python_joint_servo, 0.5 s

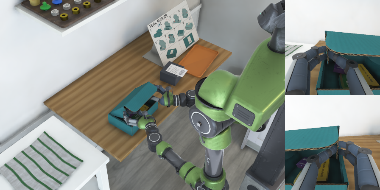R joints -13 -7 94 92 -39 -2, 607 -28 1018, 98 22 -3, 22 -98 0, 0, tips 0 5 142, 12 21 144, -12 20 146. L joints -5 -17 103 95 -28 -5, 575 154 1018, 99 12 -3, 12 -99 0, 0, tips 0 -5 142, 12 -22 144, -12 -20 145. Torso joints 716. Base. Camera -238 852 2221, 50 -49 -71, -70 -71 0
right.servo_j([-0.229, -0.118, 1.633, 1.604, -0.688, -0.041])
right.gripper.move(0.000)
right.move_thumb(0.000, 0.005, 0.142)
right.move_index(0.012, 0.021, 0.144)
right.move_middle(-0.012, 0.020, 0.146)
left.servo_j([-0.088, -0.293, 1.792, 1.655, -0.492, -0.084])
left.gripper.move(0.000)
left.move_thumb(0.000, -0.005, 0.142)
left.move_index(0.012, -0.022, 0.144)
left.move_middle(-0.012, -0.020, 0.145)
torso.move(0.716)
base.move(0.000, 0.000, 0.000)

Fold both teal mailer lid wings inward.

right.servo_j([-0.224, -0.133, 1.570, 1.710, -0.700, -0.177])
right.move_thumb(0.000, 0.019, 0.132)
right.move_index(0.012, 0.009, 0.142)
right.move_middle(-0.012, 0.007, 0.142)
left.servo_j([-0.090, -0.304, 1.717, 1.833, -0.508, -0.293])
left.move_thumb(0.000, -0.019, 0.133)
left.move_index(0.012, -0.010, 0.141)
left.move_middle(-0.012, -0.008, 0.141)
